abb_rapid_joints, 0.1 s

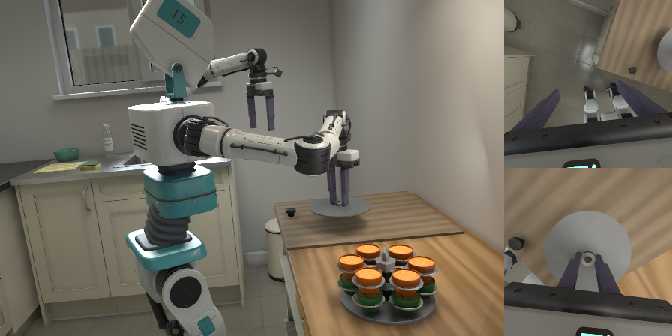R joints 73 55 -68 102 82 -99 24, 465 -295 949, 1 0 -100, 33 -94 0, 32. L joints 126 27 -99 91 -58 97 -116, 428 103 1166, 0 0 -100, 0 -100 0, 128. Torso joints 385. Base. Camera -367 -1338 1373, 44 87 -22, 88 -47 -8
T_ROB_R: MoveAbsJ [73.0,55.3,-67.9,101.5,82.0,-99.2,24.1], vmax, fine, tool0;
T_ROB_R: g_MoveTo 31.7;
T_ROB_L: MoveAbsJ [126.0,26.7,-98.6,91.0,-57.9,97.5,-116.0], vmax, fine, tool0;
T_ROB_L: g_MoveTo 128.0;
Set_torso [384.5];
Set_base [0.0,0.0,0.0];

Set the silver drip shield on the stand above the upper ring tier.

T_ROB_R: MoveAbsJ [72.3,64.0,-65.6,104.9,84.6,-99.8,19.3], vmax, fine, tool0;
T_ROB_R: g_MoveTo 23.7;
T_ROB_L: MoveAbsJ [126.0,26.7,-98.6,91.1,-57.9,97.5,-115.9], vmax, fine, tool0;
